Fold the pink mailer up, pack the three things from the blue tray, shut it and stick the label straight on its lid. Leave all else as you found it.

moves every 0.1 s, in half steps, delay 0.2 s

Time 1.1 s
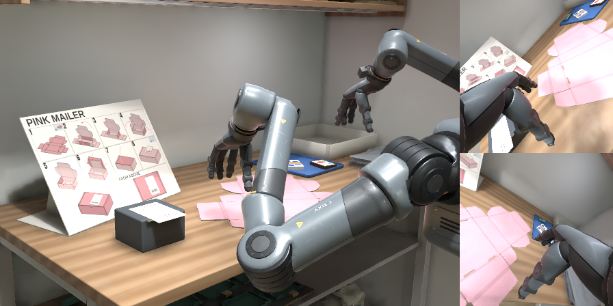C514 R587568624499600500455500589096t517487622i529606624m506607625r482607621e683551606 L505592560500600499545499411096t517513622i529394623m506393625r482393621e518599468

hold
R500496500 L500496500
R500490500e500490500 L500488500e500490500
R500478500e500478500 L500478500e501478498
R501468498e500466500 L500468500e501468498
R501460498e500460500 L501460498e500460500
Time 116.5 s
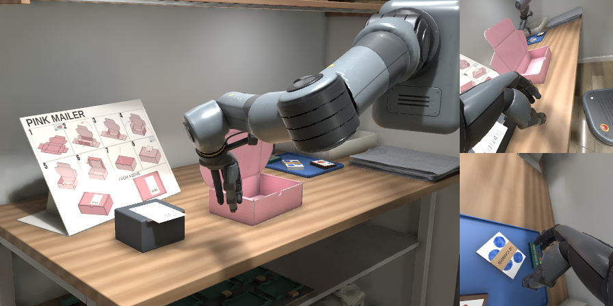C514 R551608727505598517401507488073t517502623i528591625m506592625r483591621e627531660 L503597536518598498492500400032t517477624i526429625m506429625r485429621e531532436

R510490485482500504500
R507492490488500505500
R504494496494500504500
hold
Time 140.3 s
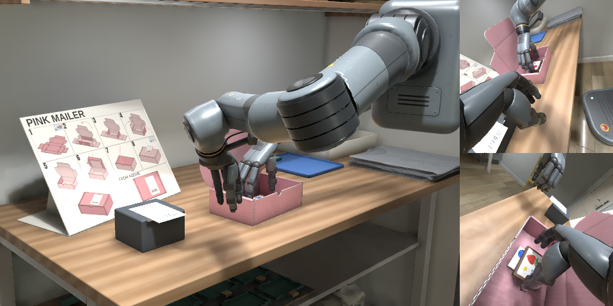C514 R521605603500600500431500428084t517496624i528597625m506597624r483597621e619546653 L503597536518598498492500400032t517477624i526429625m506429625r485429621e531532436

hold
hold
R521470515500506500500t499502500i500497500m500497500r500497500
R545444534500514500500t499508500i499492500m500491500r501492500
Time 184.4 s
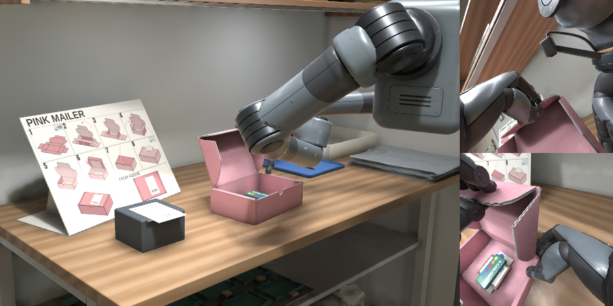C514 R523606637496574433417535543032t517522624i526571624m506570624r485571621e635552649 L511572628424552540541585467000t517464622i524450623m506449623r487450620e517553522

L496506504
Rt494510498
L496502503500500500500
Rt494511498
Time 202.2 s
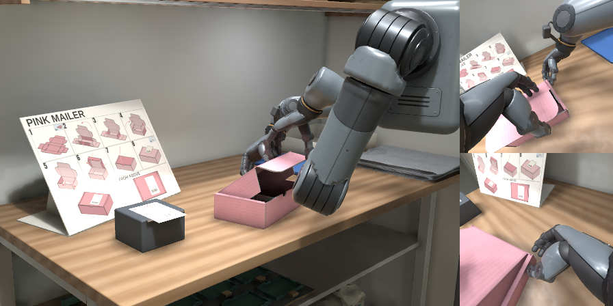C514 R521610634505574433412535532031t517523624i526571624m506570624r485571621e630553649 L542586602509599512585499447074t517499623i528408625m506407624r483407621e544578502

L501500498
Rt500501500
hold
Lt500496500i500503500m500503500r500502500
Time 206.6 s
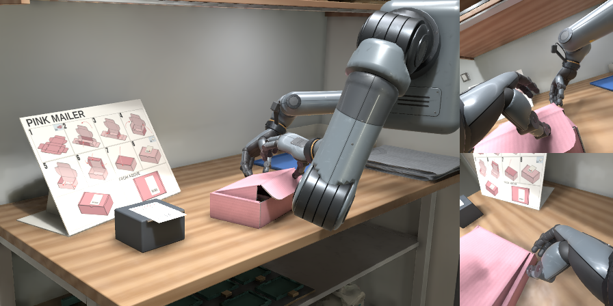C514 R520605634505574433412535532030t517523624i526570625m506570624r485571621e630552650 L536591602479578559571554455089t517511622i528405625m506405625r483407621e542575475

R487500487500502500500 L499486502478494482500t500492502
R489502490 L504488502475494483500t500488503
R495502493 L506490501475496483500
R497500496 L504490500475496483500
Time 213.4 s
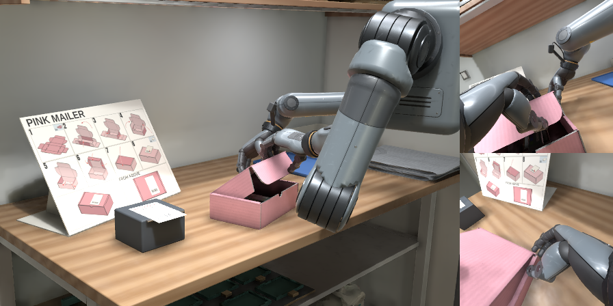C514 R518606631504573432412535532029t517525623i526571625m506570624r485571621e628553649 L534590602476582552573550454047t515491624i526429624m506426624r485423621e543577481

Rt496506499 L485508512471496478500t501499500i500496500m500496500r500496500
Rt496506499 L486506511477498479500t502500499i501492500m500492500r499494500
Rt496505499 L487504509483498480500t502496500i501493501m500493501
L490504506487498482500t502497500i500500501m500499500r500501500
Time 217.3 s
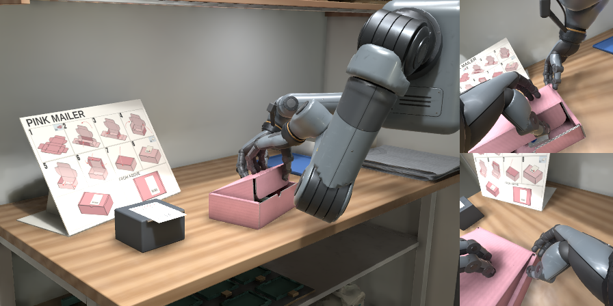C514 R518607631504573432412535532031t517523624i526571625m506570624r485571621e628554648 L528599606493596526583520448057t516497623i526427624m506421623r485421621e544578493

L496512500500500496500t501492500m500501501
Lt501489500i500501500
Li500501500
hold
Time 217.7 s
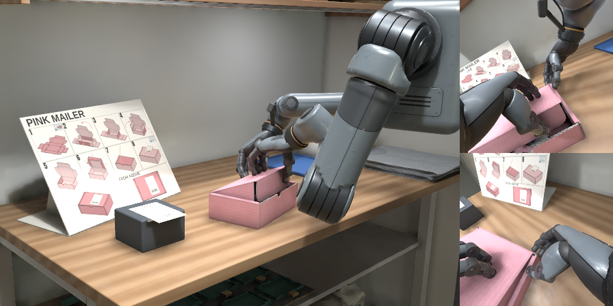C514 R518607631504573432412535532031t517523624i526571625m506570624r485571621e628554648 L529600606490596527583523449057t516497623i526427624m506421623r485421621e544578492

L497510501
L508502493496500494500
L522496484497500492500r500501500
Rt496502500 L533496479r500501500
L539500477t501493500i500501500r500501500
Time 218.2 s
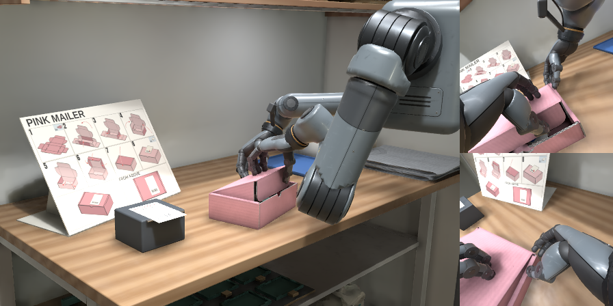C514 R518607631504573432412535532034t517520624i526571625m506570624r485571621e628554648 L531599605492596526583521448056t516495624i526426625m506418624r484419621e545579491

Rt497506500 L539506480500500500500t500495500i500501500r500501500e512502481
Rt501503500 L537514481503500504500t500496500
Rt503500500 L530524481504500504500i500500499m500504500
L523530485504500504500t500496500
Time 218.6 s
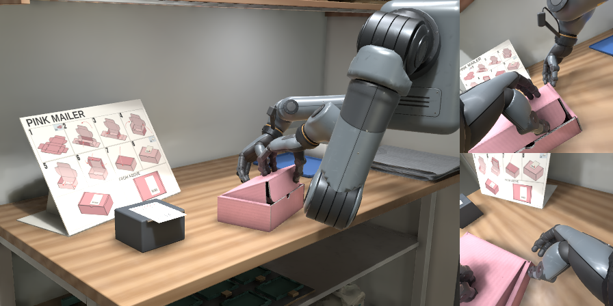C514 R518609631504574432412535532030t513524624i526571625m506570624r485571621e628554648 L538599600490596527583523449057t517495624i526425625m506417625r484419621e548580487

Rt503499500 L516532490503500504500t500495500r500501500
L509530496503500504500t500494500i500501500m500505499
L505526498503500504500t500493500
Rt501499500 L503524499i500500501m500505499
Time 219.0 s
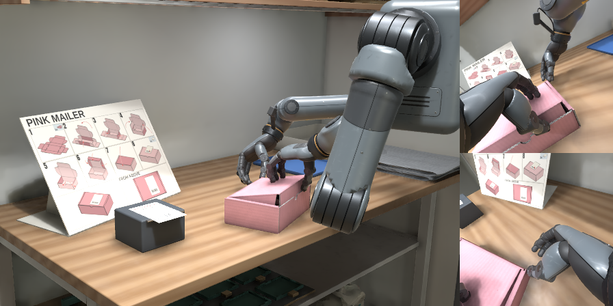C514 R518609630504574433412535533031t516523624i526571625m506570624r485571621e628554648 L541604598485594531582529450055t517493623i526425624m506417625r484419621e550580483

L500524500t500497501i500500501r500501500
L497524501500500500500t500498501r500501500
Lt500499501
Lt500498500i500499500m500504500
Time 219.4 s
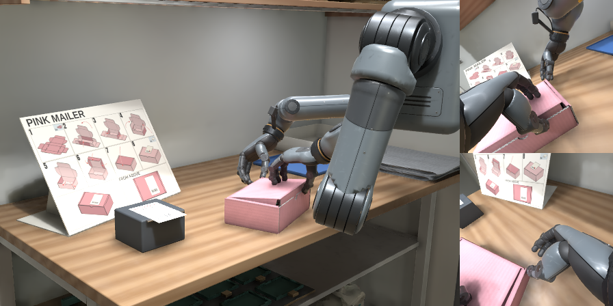C514 R518609630504574433412534533031t517523624i526571625m506570624r485571621e628554648 L542605598485594531581530450054t517492623i526426625m506418625r484418621e551580483

Lt499499500
hold
Lt499500500
R500500504 L501510498
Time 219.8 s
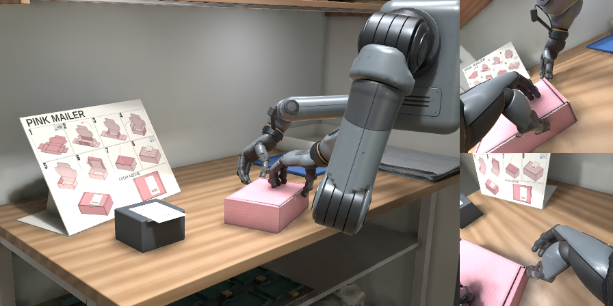C514 R518609630504574433412535533031t517523624i526571625m506570624r485571621e628554648 L542607598484594532581531450054t517493624i526425625m506419625r484419621e551580483

R501498507 L504512497
R501496507 L504512497
R500496504 Lt500499500
Li501494500m500499500r500499500
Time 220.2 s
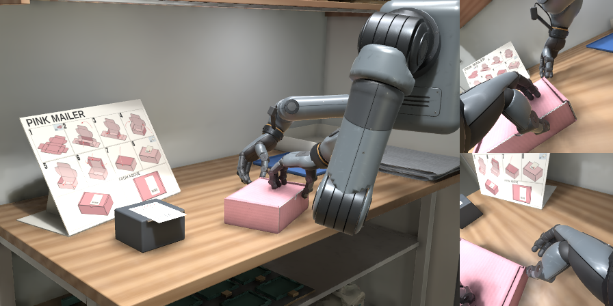C514 R518609632504574433412535533031t517523624i526571625m506570624r485571621e629554648 L542607598484593532581531450055t517493624i526425625m506419625r484419621e551580482

R499500502
hold
Lt500498500i500499500
R500494500t500503500i500497500m500498500r500498500 L501502498t500496500i500503500m500503500r500503500
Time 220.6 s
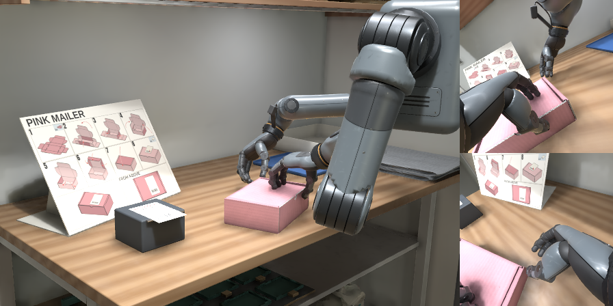C514 R518608632504574433412535533031t517523624i526571625m506570624r485571621e629554648 L542608598484593532581531450057t517492624i527420625m506418625r484417621e551580482

R505460503502496501500t500506499i500497499m500499500 L502472496t500491500i499509500m500509500r501509500e495500502
R514428503508492502500t500503500i500498500m500498500r500498500 L499442493500500500500t500488500i499512500m500512500r501512500e492498503
R523436494515486505500t500506499i500497500 L487434478501502503500t500499500i500504500m500508500r501508500e487494487
R530460481521478506500t500499500i500500501 L469448460t501487498i499507498m500503499r501507500e480486465
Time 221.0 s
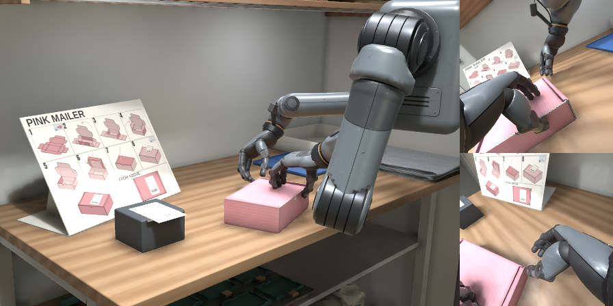C514 R519603632505575434411534532026t517526624i525568624m506569624r485569621e631550651 L542604597484594531581531450047t517487624i526424625m506423625r485422621e550580482

R531480475523474507500 L454468450498504504500t502475494i499513496m500506498
R526488475525474508500i500501500 L445482445498504504500t500496500i500503500m500504500
R526492475525474508500 L441488443498504504500t499500501m500503501
R528492476523476507500 L445490445499504502500t500499501i500500501m500501501e473460430
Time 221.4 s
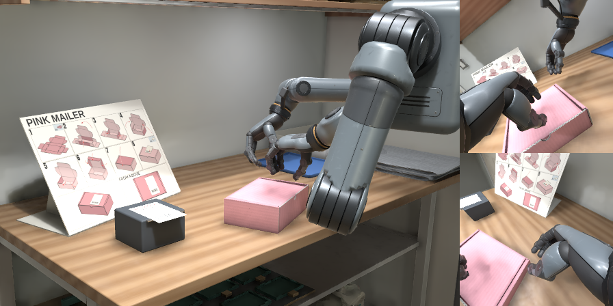C514 R526595629510585448405524522025t517527623i525568625m506568624r485569621e636546653 L535594589483593531579532448019t518469621i525437623m506431623r485431621e545575472

R531492475523476507500 L446488443501504503500t499502501i500498501m500500501e473452430
R531492475525474508500 L444488442500504504500e477448430
R531492475525474508500 L444490442498504504500e482444433
R528492476523476507500 L443490444498504504500e485440436
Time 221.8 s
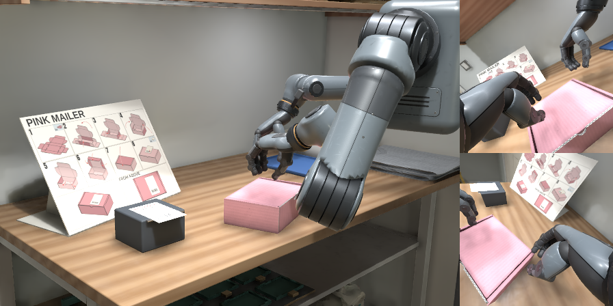C514 R533593624512595470401515505026t517526623i525568625m506568624r485569621e640542654 L520591575482593532576534445024t517473623i525433625m506432625r485432621e539565456

R522496482518482505500 L443488444498504504500m500500499e487432437
R514498489512488504500 L447490449499504502500
R507498495 L467494468
R501500498502498501500
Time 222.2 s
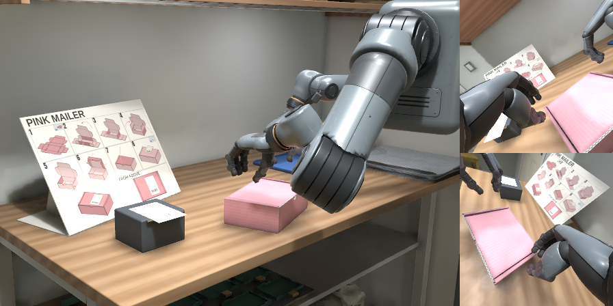C514 R538592621511598486401510494026t517526623i525568625m506568624r485569621e644540654 L508589563481593531574535442026t516475624i525432625m506432624r485432621e536551443

R500500500
hold
L500500500
hold
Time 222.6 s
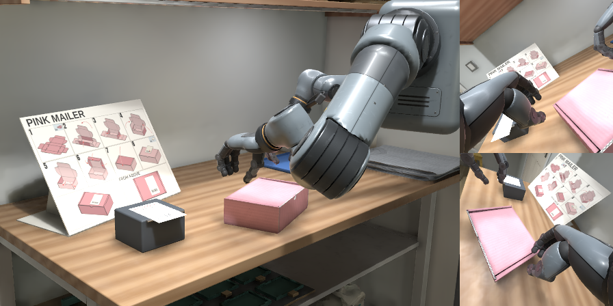C514 R538592620511599487401510493026t517526623i525568625m506568624r485569621e644539654 L507588561481593531574535442026t516475624i525432625m506432624r485432621e537549441

hold
L501498498
hold
hold
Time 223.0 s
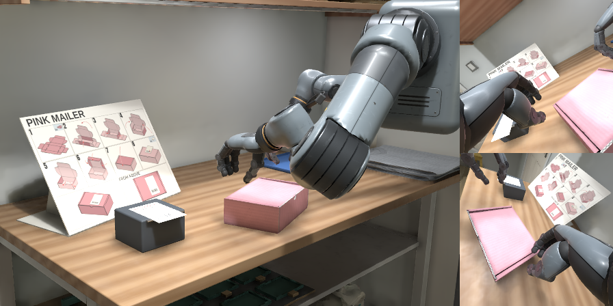C514 R538592620511598487401510493026t517526623i525568625m506568624r485569621e644539654 L507588561481593531574535442026t516475624i525432625m506432624r485432621e537549441

hold
L498500499
L495502497498500499500e503502499
L486502493496502498500e511504496
L478502486495504497500e519508494
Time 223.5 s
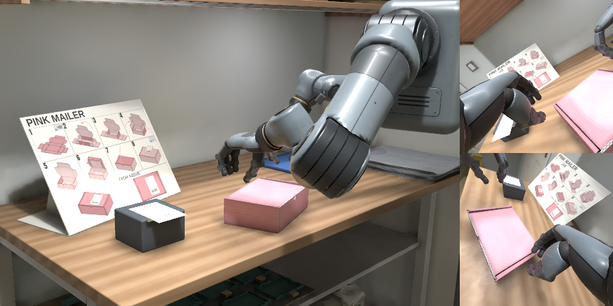C514 R538592620511598487401510493026t517526623i525568625m506568624r485569621e644539654 L506588561481593531574534442026t516475624i525432625m506432624r485432621e537549441

L468502479493504496500e527510491
L463500472494504495500e535510489
L456498462496506496500e543510486
L450496452497508496500e549510482
